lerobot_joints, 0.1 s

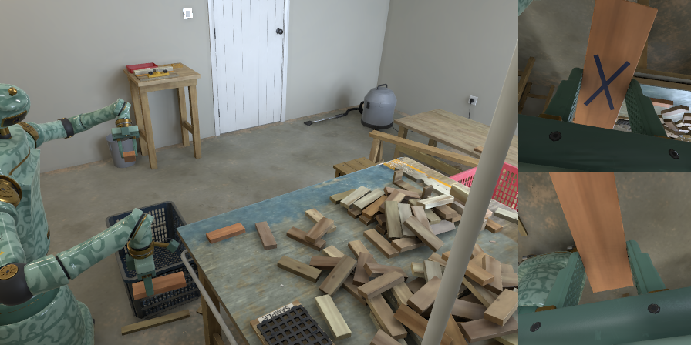R joints 63 76 -44 103 122 -119 63, 472 -457 121, 0 0 -100, 0 -100 0, 46. L joints 61 64 -32 104 144 -112 162, 488 290 189, -1 -59 -81, 100 0 -1, 46. Torso joints 202. Base. Camera 478 -1320 935, 32 82 -48, 93 -36 0
{"right_j1.pos": 62.6, "right_j2.pos": 75.9, "right_j3.pos": -43.9, "right_j4.pos": 102.9, "right_j5.pos": 122.1, "right_j6.pos": -119.2, "right_j7.pos": 63.1, "right_grip.pos": 42, "left_j1.pos": 61.1, "left_j2.pos": 64.0, "left_j3.pos": -31.6, "left_j4.pos": 104.3, "left_j5.pos": 144.3, "left_j6.pos": -112.3, "left_j7.pos": 161.6, "left_grip.pos": 42, "t1.pos": 201.6, "forward.pos": 0.0, "left.pos": 0.0, "turn_left.pos": 0.0}

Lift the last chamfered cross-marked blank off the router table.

{"right_j1.pos": 62.5, "right_j2.pos": 76.0, "right_j3.pos": -43.9, "right_j4.pos": 102.8, "right_j5.pos": 122.1, "right_j6.pos": -119.1, "right_j7.pos": 63.0, "right_grip.pos": 33, "left_j1.pos": 61.2, "left_j2.pos": 63.9, "left_j3.pos": -31.7, "left_j4.pos": 104.3, "left_j5.pos": 144.3, "left_j6.pos": -112.3, "left_j7.pos": 161.8, "left_grip.pos": 33, "t1.pos": 201.7, "forward.pos": 5.2, "left.pos": -6.7, "turn_left.pos": 0.2}
